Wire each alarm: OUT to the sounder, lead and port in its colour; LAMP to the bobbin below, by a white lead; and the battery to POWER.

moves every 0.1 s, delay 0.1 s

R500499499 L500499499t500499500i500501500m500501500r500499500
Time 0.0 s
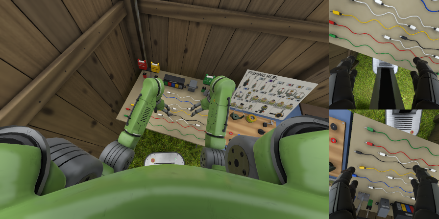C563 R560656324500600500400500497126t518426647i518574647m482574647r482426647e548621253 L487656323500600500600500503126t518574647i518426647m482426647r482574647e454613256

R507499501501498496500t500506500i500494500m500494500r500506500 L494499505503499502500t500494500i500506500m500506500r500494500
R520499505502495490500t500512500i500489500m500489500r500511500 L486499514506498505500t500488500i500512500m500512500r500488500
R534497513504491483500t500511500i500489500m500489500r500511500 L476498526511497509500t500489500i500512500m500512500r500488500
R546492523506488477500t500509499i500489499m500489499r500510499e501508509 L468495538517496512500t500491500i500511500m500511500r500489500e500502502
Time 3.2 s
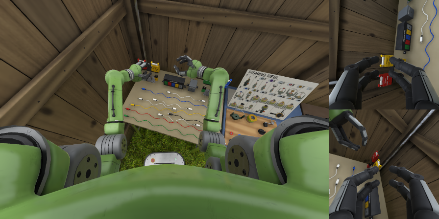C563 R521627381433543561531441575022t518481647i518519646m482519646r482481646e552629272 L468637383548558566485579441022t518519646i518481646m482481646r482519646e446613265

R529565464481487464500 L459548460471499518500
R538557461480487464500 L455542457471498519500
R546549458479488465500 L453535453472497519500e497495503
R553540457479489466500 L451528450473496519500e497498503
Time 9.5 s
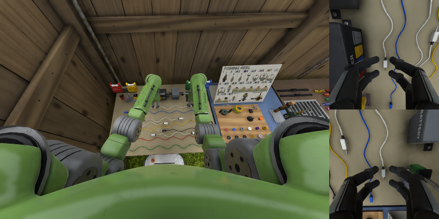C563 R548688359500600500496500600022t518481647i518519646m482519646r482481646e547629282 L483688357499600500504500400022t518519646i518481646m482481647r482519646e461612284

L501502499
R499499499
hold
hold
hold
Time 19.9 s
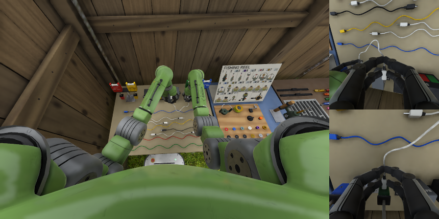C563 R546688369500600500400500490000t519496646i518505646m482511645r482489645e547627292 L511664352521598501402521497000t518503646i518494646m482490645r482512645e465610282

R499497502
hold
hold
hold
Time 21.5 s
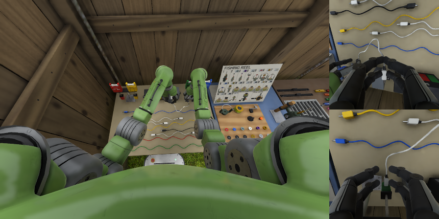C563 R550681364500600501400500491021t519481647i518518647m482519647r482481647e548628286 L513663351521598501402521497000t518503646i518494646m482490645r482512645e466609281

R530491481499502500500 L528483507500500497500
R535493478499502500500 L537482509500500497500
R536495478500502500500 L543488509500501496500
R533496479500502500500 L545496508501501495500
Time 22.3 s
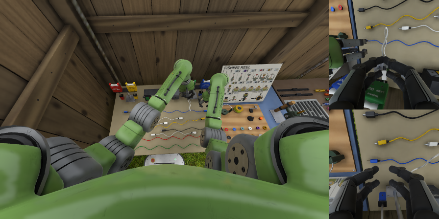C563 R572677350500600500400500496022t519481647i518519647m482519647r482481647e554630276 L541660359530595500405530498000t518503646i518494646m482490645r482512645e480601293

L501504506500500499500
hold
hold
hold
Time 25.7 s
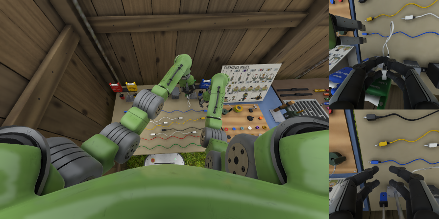C563 R573677350500600500400500497022t519481647i518519647m482519647r482481647e554630278 L542661369530595498405530498000t519503646i518494646m482490645r482512645e483596304

hold
hold
hold
L499499502t500464471i500550453m500549458r500452460
L499499500500500500500t500478484i500535474m500535477r500465478
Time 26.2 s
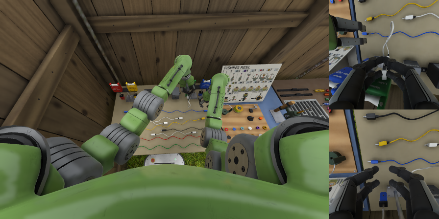C563 R573677350500600500400500497022t519481647i518519647m482519647r482481647e554630277 L542661368530595499405530498000t518503646i518494646m482490645r482512645e483596303

L499499500t500502497i500506495m500508496r500490496
R498498499 Lt500514500i500489500m500493501r500505501
R496489497500502500500 Lt500514501i500488501m500492501r500506501
R493479496500506500500 L499498499t500510502i500487502m500492501r500506501
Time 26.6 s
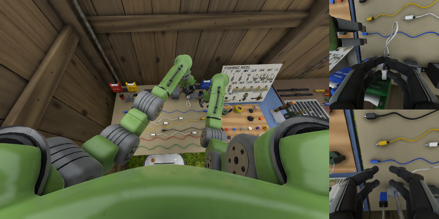C563 R572676350500600500400500497022t519481647i518519647m482519647r482481647e554629276 L542661367530595498405530498003t518511645i518492645m482487646r482514646e483596302

R488469493500511500500e497491499 L497494497i500494501m500496501
R482463491500515500500 L495488495m500499500r500501500
R477467489500520500500e497488500 L489485492500497500500t500499500m500501500r500499500e493505492
R474476487499523500500 L482487490500493501500t500501500i500498500m500499500r500501500
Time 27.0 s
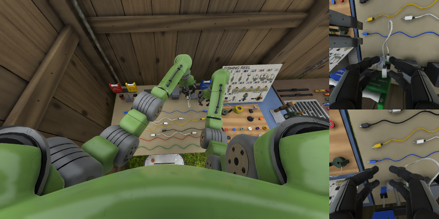C563 R566664347500600501401500515022t519481647i518519647m482519647r482481647e552626274 L540659366530595499405530498019t518518647i518483647m482481647r482518646e481597299

R473485488499524500500 L475497488500488503500m500499500
R473493489499525500500 L470506485500483504500m500499500
R474497489500525500500 L466512481499479504500
R474499489500524501500 L463513480499476504500
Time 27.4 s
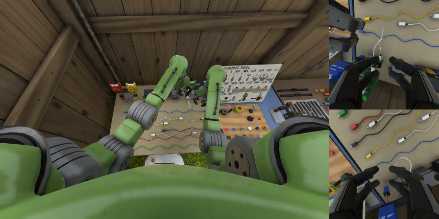C563 R556659342501600500413500549022t519481647i518519647m482519647r482481647e549622269 L530658361526596505406527478022t518519647i518481647m482481647r482519646e474604289

R474499489500524501500 L459514477498474505500
R475500490500525500500 L457514476497472505500
R475500490500525500500 L456515476497472505500
R475500490500524501500 L456515477496472505500
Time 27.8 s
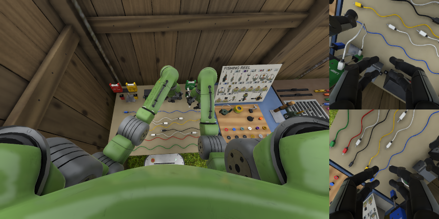C563 R545659338501600500437500577022t519481647i518519647m482519647r482481647e547619264 L512665352517598511421520442022t518519647i518481647m482481647r482519646e465610276

R475501491500524501500 L455515477496472505500
R476505491500524500500 L455515478496472504500
R476515490500524500500 L455515478495472503500
R476526490500523501500 L454515478495472503500
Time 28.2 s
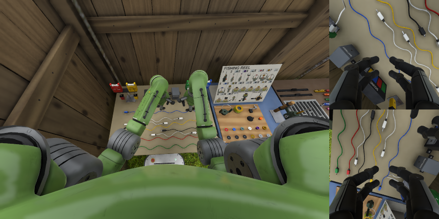C563 R535661335501600500468500595022t519481647i518519647m482519647r482481647e545618260 L492671343507599510450512414022t518519647i518481647m482481647r482519646e457612265

R479538492500518501500 L453517478494472503500
R484544493500513500500 L453519479494472502500
R490542495501508500500 L456523480496477502500
R494536496501504501500 L462525482497483502500
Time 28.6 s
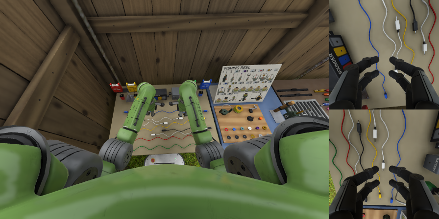C563 R527677332501600499493501600022t519481647i518519647m482519647r482481647e545624258 L472679334501600503489503401022t518519647i518481647m482481647r482519646e452613257

R495527497501502501500e501505497 L472522486498489501500e495510489
R497519497501502500500 L481518490498493500500
R499510498 L490510494
Re499488501 L497503498500499501500
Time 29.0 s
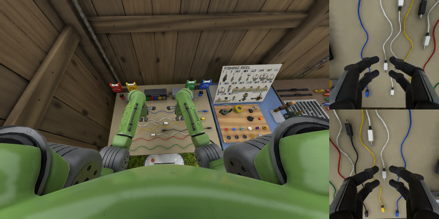C563 R525688331500600500497500600022t519481647i518519647m482519647r482481647e545625256 L461688329501600500505500400022t518519647i518481647m482481647r482519646e450616253

hold
L500499499
R500500499e500491501 L500500499e500501500
R500504499 L500504498
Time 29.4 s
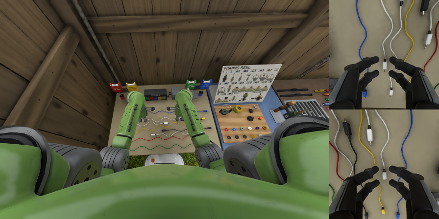C563 R525688331500600501496499600022t519481647i518519647m482519647r482481647e545623256 L461688329500600500505500400022t518519647i518481647m482481647r482519646e450616253

R500510500500499500500 L501510498
R500515500 L501516498
R500517500 L501517499
R501516500 L500515498
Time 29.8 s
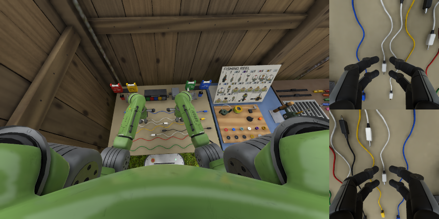C563 R525694331500600500496500600022t519481647i518519647m482519647r482481647e545625257 L461695329500600500505500400022t518519647i518481647m482481647r482519646e450619254

R500513499 L500512499
R500509499 L500510499
R500506498 L500507499
R500504499
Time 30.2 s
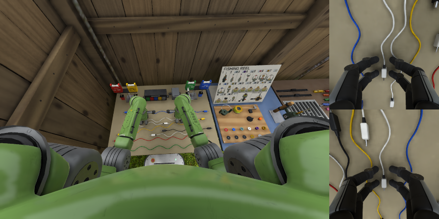C563 R525700331500600500496500600022t519481647i518519647m482519647r482481647e545627257 L461700328500600500505500400022t518519647i518481647m482481647r482519646e450621254

R500501499
hold
Rt500503500i500497500m500497500r500503500 Lt500497500i500503500m500503500r500497500
Rt500505500i500495500m500495500r500506500 Lt500495500i500505500m500505500r500495500
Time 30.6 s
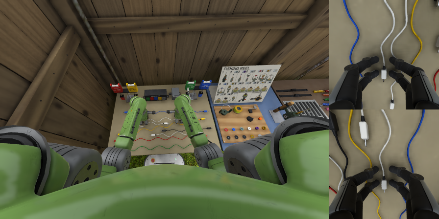C563 R525700331500600500496500600022t519481647i518519647m482519647r482481647e545627257 L461700328500600500505500400021t518518647i518481647m482481647r482519646e450621254

Rt500505500i500495500m500495500 L500500499t500495500i500505500m500505500
Rt500505500i500495500m500495500r500506500 Lt500495500i500505500m500506500r500495500
Rt500505500i500495500m500494500r500506500 Lt500495500i500505500m500506500r500495500
Rt500505500i500495500m500494500r500506500 Lt500495500i500505500m500506500r500495500
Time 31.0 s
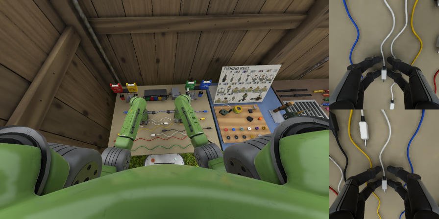C563 R525700331500600500496500600009t519488647i518513647m482514647r482487647e545627257 L461701328500600500505500400009t518512647i518487647m482487647r482514647e450621254

Rt500505500i500494500m500499499r500501499 Lt500495500i500505500m500501500r500500499
Rt500505500i500494500m500500499 Lt500495500i500505500m500500499r500500499
Rt500505500i500494500 Lt500495500i500505500
Rt500505500i500494500 Lt500494500i500506500
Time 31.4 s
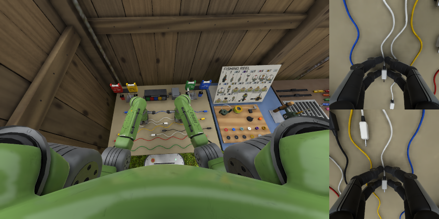C563 R525700331500600500496500600000t519493647i518508648m482514647r482487647e545627258 L461700328500600500505500400000t518507647i518491647m482487647r482514647e450621254

Rt500506499i500493499 Lt500494499i500507499
Rt500509495i500487493m500488495r500512495 Lt500496499i500508499
R500501499t500526484i500464476m500465480r500534480 Lt500482490i500525486m500523489r500477490
Rt499537471i500450454m500450461r500549461 Lt500467477i500544466m500542471r500458472
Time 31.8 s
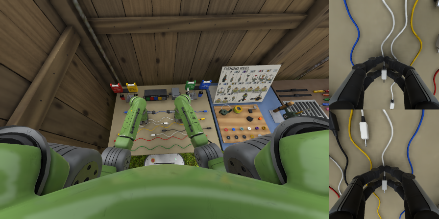C563 R525701331500600500496500600000t519495647i518506647m482512646r482489646e545627258 L461700329500600500505500400000t518506648i518492648m482488646r482513646e450621254

Rt499539467i500448447m500448454r500551454 Lt500458464i500553445m500552453r500448454
Lt500460466i500551448m500551454r500450455
Rt500538469i500449448 Li500550450
Lt500462468m500550455r500451456
hold
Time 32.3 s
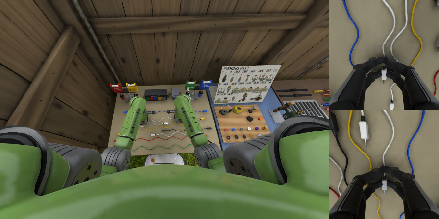C563 R525701331500600500496500600000t519497646i518505647m482511646r482490645e545627257 L461701328500600500505500400000t518503646i518495646m482489646r482511645e450621254

hold
R501500500
hold
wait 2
R500493499 L500494499t500461467i500551449
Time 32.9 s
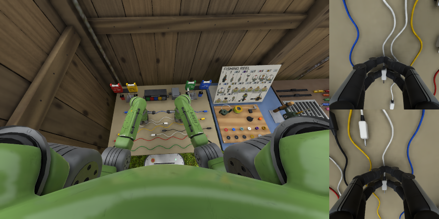C563 R525701332500600500496500600000t519497646i518505647m482511646r482490645e545627258 L461701328500600500505500400000t518503646i518495646m482489646r482511645e450621254

R501484499500499500500 L501487499
R502474499500498500500 L504481500500502500500
R503467500500497500500 L510478499501505500500
R505458500500495500500 L520478500502511500500
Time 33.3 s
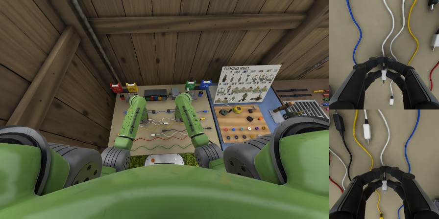C563 R526693331500600501494499600000t519497645i518505647m482511646r482490645e545624256 L462695328500600500503500400000t518503646i518495647m482489646r482511645e450619253

R507451501500493500500 L528480500502516500500
R511447502499489500500 L534481502502519499500
R515447503499485500500 L536482502502520499500
R521456504500480500500 L536481502502521499500
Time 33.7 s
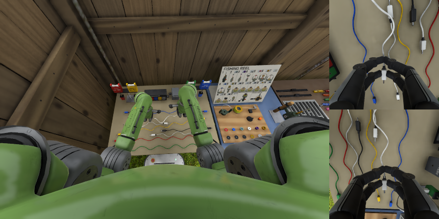C563 R529672332500600501480499598000t519497645i518505647m482511646r482490645e546617257 L475686329501600504479504402000t518503646i518495647m482489646r482511645e452617254

R526469504500475499500 L534481501502521499500
R527482505499473499500 L534481501503521499500
R527491506499473499500 L534481501503521498500
R528497505500474499500 L534481501502521498500
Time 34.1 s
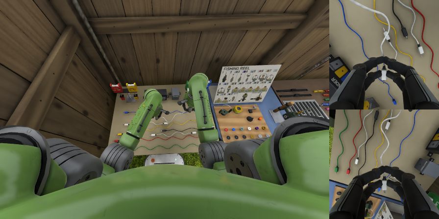C563 R540660335500600500447500585000t519497645i518505647m482511646r482490645e547615260 L490678330503600507449508414000t518503646i518495647m482489646r482511645e455615256

R528499505500474500500e504509507 L533481502502520498500
R528500506500473500500 L533481502502520498500
R528500507500473499500 L532481502501521498500
R529499507501473499500 L533480503501521497500
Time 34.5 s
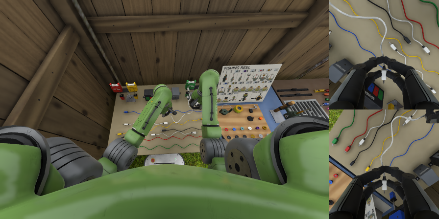C563 R552658337499600500418499557000t519497645i518505647m482511646r482490645e549616264 L504669331508599508426512434000t518503646i518495647m482489646r482511645e459612261

R529502506501473499500 L532481503501521497500
R529508507500473499500 L532481503501521497500
R529517508500474499500 L533481503501520497500
R527532508500478500500 L534483504501520497500
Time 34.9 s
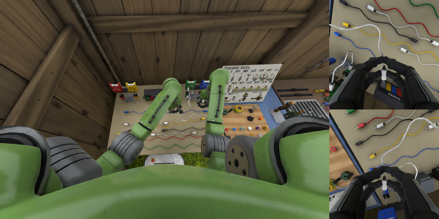C563 R565661341500600500402500521000t519497645i518505647m482511646r482490645e552621269 L519661333514599506410515460000t518503646i518495647m482489646r482511645e466609268

R523544507501483500500 L534484504501520497500
R516548504501488499500 L534489504501519497500
R510545502501493499500 L532494504501516497500
R506536501501496499500 L525499503500512498500
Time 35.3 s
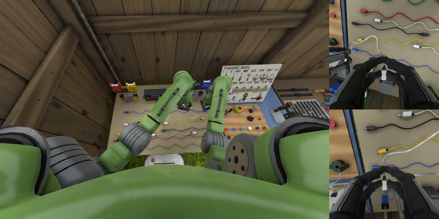C563 R574680343499600500400499498000t519497645i518505647m482511646r482490645e553629270 L533655334519598503403519488000t518503646i518495647m482489646r482511645e474606275

R503525501501497499500 L517501502500507499500
R501513500 L509501500500503499500
L502500499
L499499499501500499500
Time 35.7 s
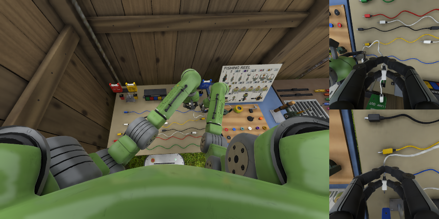C563 R576689344500600500400500494000t519497645i518505647m482511646r482490645e554631270 L540656335520598500402520497000t518503646i518495647m482489646r482511645e477605277

hold
L499499499
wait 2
R499499499
B502500500
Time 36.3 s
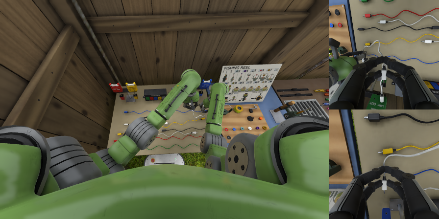C563 R576689344500600500400500494000t519497645i518505647m482511646r482490645e554631270 L540656336521598501402521497000t518503646i518495647m482489646r482511645e477605277

B504500500
B505500500
B506500501
B507501501
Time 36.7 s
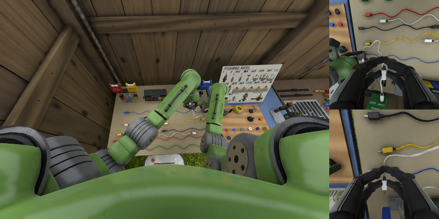C563 R576689344500600500400500494000t519497645i518505647m482511646r482490645e554631271 L540656336521598501402521497000t518503646i518495647m482489646r482511645e477605278

B509501500
B509500500
B510500501
B510501501
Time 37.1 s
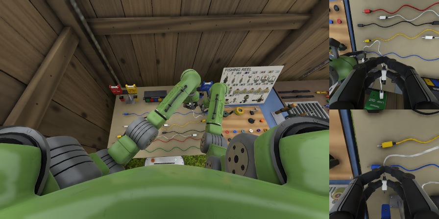C563 R576689344500600500400500494000t519497645i518505647m482511646r482490645e554631270 L541656336521598501402521497000t518503646i518495647m482489646r482511645e477605278

B511501500
B510500500
B509500501
B509500501
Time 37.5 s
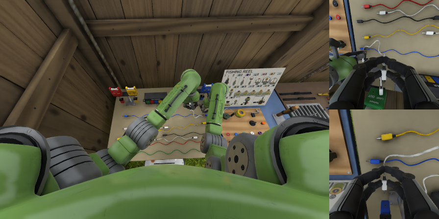C563 R576689344500600500400500494000t519497645i518505647m482511646r482490645e554631270 L540656335521598501402521497000t518503646i518495647m482489646r482511645e477605277

B508500500
B507500500
B505501500
B504501500
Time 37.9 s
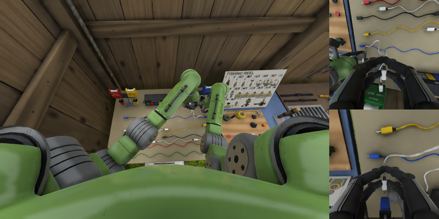C563 R576689344500600500400500494000t519497645i518505647m482511646r482490645e553631270 L540656335521598501402521497000t518503646i518495647m482489646r482511645e477605277

hold
hold
hold
hold
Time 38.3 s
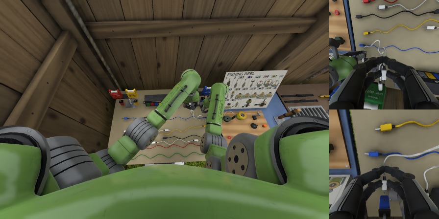C563 R576689344500600500400500494000t519497645i518505647m482511646r482490645e554631269 L541656335521598501402521497000t518503646i518495647m482489646r482511645e477605277

hold
hold
hold
R499499501
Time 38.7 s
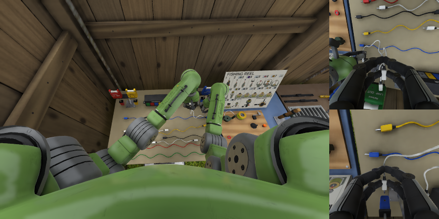C563 R576689344500600500400500494000t519497645i518505647m482511646r482490645e554631270 L540656336521598501402521497000t518503646i518495647m482489646r482511645e477605277

R499499502
R499499503
R499499504500501500500
R499499504
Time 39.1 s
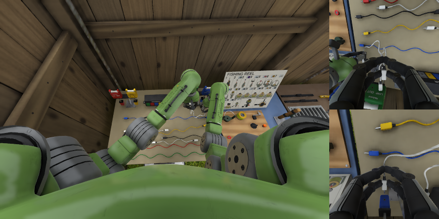C563 R576689345500600500400500494000t519497645i518505647m482511646r482490645e554631271 L540656336521598501402521497000t518503646i518495647m482489646r482511645e477605277

R498499504501501500500
R498499504
R499498504
R499499503
